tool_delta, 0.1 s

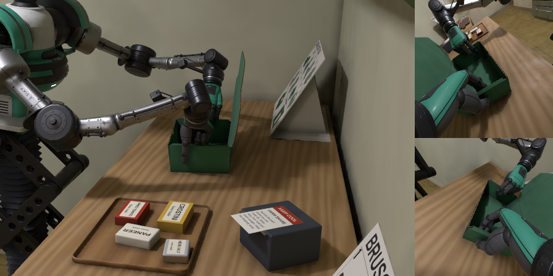R -45 488 1311, -14 99 3, 11 -2 99, 18, tips 16 26 125, 24 58 124, 7 59 124, -9 43 53, -22 41 53. L -13 482 1534, -14 99 -1, 5 2 100, 4, tips 14 -36 124, 23 -56 124, 6 -56 123, -10 -44 55, -22 -42 51. Base. Camera 533, 1 32 95, 100 -2 0

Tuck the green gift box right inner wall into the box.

R500493504499500501484t501510497m500500500r499502506l500500500 L498502507499502500496t501484494i499507497m500506497r500501501l500500500 B500500500
